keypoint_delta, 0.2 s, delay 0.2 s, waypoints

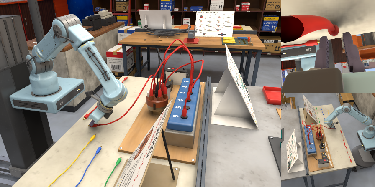R -222 544 879, -56 81 16, -29 -1 -96, 23. Base. Camera 575, -1 43 90, 100 3 0

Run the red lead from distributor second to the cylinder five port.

R501509497504501502502502502 B500500500
